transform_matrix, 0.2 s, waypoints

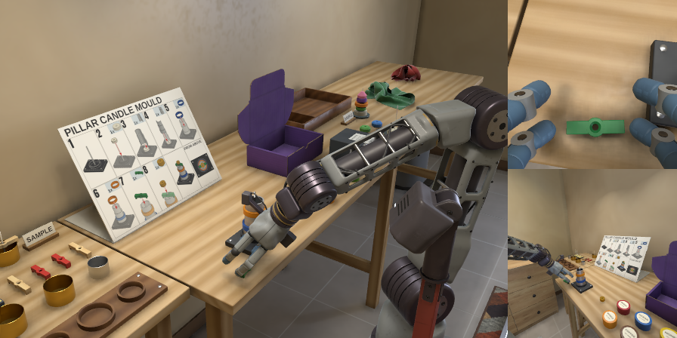R 606 240 42, 58 11 -81, 18 -98 0, 64, tips 19 -40 146, 18 40 146, -18 39 146, -18 -40 146. Base. Camera 55 976 695, 52 -74 -43, -82 -58 0
matrix: 0.793 0.177 0.583 0.606 0.140 -0.984 0.108 0.240 0.593 -0.004 -0.805 0.042; gripper: 0.064; thumb: 0.019 -0.040 0.146; index: 0.018 0.040 0.146; middle: -0.018 0.039 0.146; ring: -0.018 -0.040 0.146
base: 0.000 0.000 0.000

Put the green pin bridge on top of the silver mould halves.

matrix: 0.792 0.185 0.582 0.606 0.147 -0.983 0.113 0.240 0.593 -0.004 -0.805 0.026
base: 0.000 -0.001 0.000
